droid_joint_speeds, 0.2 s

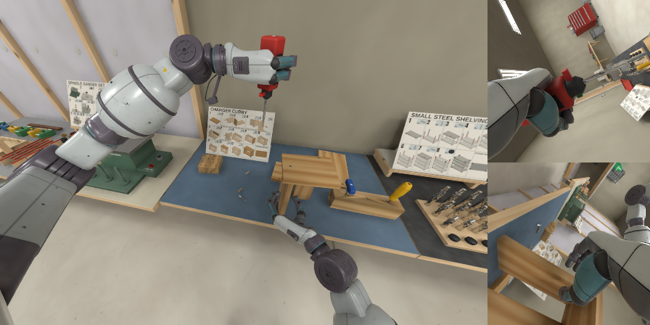R joints 13 23 -18 129 48 -22 -118, 605 -56 932, 100 6 1, -6 100 -1, 46, tips 21 25 153, 30 91 154, 5 92 155. L joints 88 47 -45 112 -51 37 57, 701 4 1353, 70 -71 -2, 70 70 -11, 0, tips 13 -56 141, 27 -38 131, 8 -44 97. Torso joints 473. Base. Head 13 41. Camera 202 19 1442, 74 17 -65, 22 -98 0

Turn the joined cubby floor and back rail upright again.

[0.27, -0.07, -0.02, -0.22, 0.07, -0.08, -0.02, 0.61, 0.000, 0.000, 0.000, 0.000, 0.000, 0.000, 0.000, 0.000, 0.000, -0.01, 0.00, 0.00, 0.01, 0.00, -0.01, 0.00, 1.00, 0.000, 0.000, 0.000, 0.000, 0.000, 0.000, 0.000, 0.000, 0.000, 0.002, 0.000, 0.000, 0.00, 0.00, 0.00]
